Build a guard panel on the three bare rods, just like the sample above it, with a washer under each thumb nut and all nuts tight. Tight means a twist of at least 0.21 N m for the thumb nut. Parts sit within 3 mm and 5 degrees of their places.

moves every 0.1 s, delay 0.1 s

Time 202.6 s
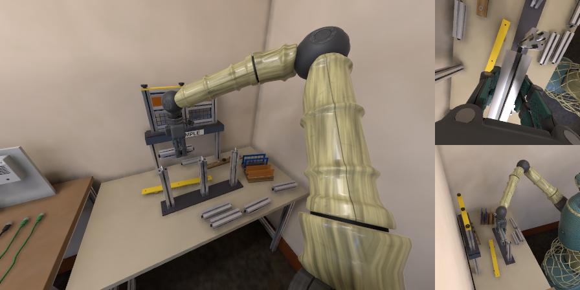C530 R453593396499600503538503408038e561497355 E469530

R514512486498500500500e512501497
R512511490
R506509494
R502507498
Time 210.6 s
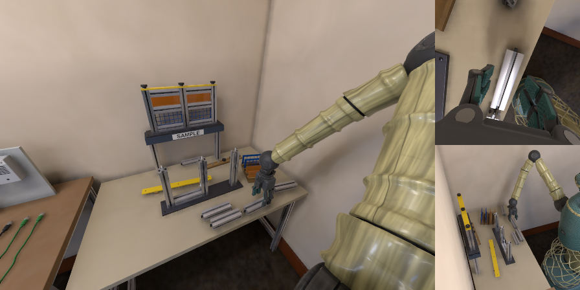C530 R553652376500600500542500409063e609498329 E469530

R500527500e462499527
R500522500e478505520
R500515499e489506513
R500506499e496503506
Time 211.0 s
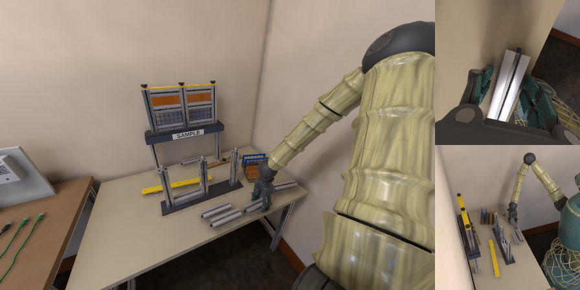C530 R553662375500600500542500409063e595497340 E469530

R499501500e499501502
hold
R500500500500500500464
R500499500
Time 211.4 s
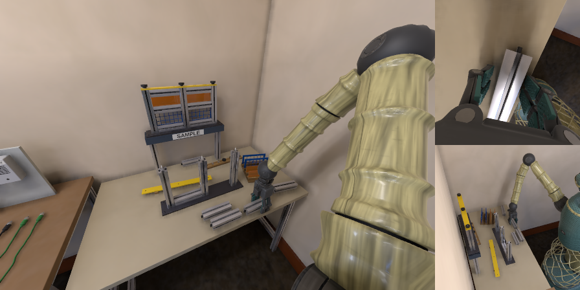C530 R553663375500600500542500409063e594498342 E469530

R500499499
hold
hold
hold
R500488501
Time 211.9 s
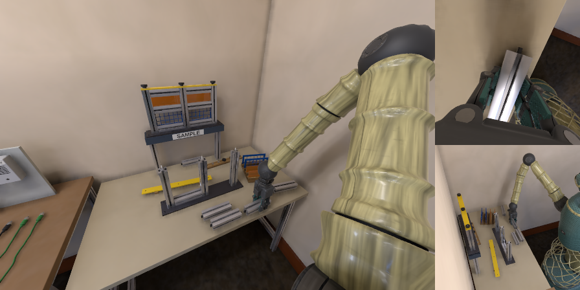C530 R553663375500600500542500409038e594498341 E469530

R499474505
R495462515500501500500
R491456524
R484454527
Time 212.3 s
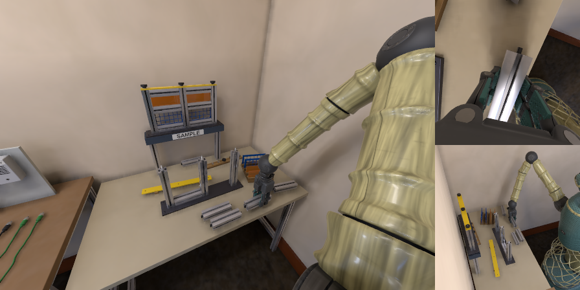C530 R552654379500600500541500409038e599495334 E469530

R478454524e502490487
R472455517501501500500
R466456512501501500500
R463458507
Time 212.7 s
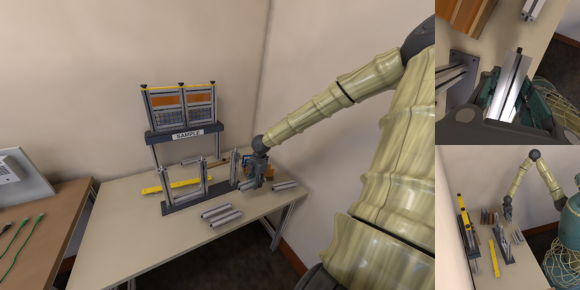C530 R544635389500600500540500408038e601491327 E469530

R463460506e486488495
R462461505e483488496
R461460505500501501500e483488497
R461459505e482489497
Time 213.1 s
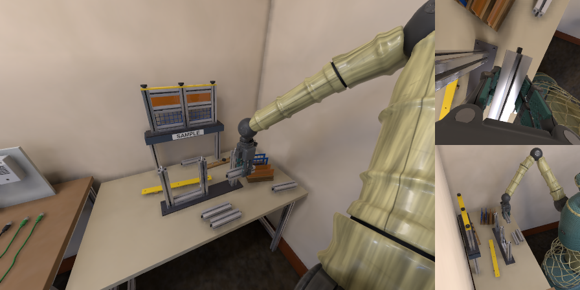C530 R528617392501600500540500408038e594485325 E469530

R461460505
R463463504
R466464505500501500500
R474473503
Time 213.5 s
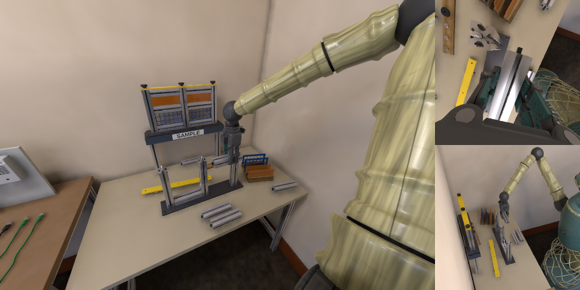C530 R511600395500600500539500408038e586480324 E469530

R482482502e489495499
R492491501e494497499
R498496500e500499500
Re501500500
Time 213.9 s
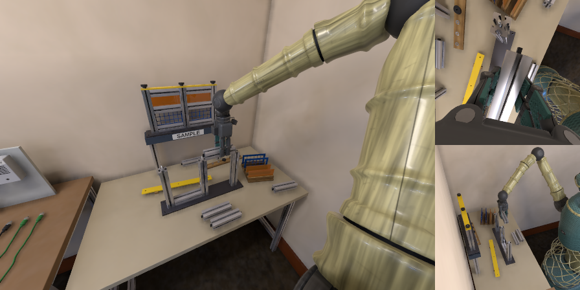C530 R503592396501600500538500408038e581477324 E469530

hold
hold
hold
R501503507
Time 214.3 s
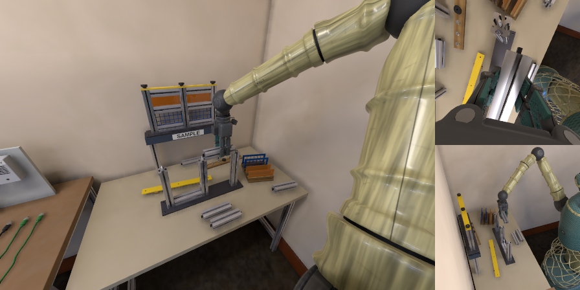C530 R503592396501600500538500408038e581477324 E469530

R501507515
R500511521
R500512523
R500511519e493508514
